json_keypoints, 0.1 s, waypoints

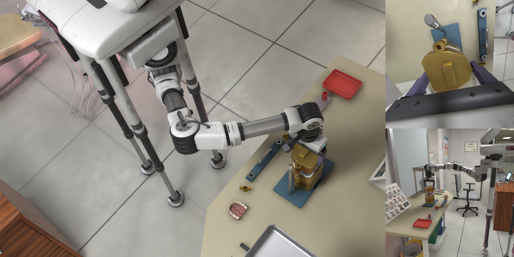R 777 139 993, 0 -1 -100, -99 -12 0, 96. Base. Camera 1197 -423 2298, -50 23 -84, 65 74 -18
{"arm": {"points": [777.2, 139.9, 1113.3, 834.9, 146.0, 993.3, 719.8, 132.1, 993.2]}, "base": [0.0, 0.0, 0.000]}

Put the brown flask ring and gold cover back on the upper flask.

{"arm": {"points": [776.9, 139.1, 1117.4, 828.6, 145.2, 997.4, 725.3, 132.9, 997.4]}, "base": [0.1, 0.7, 0.000]}
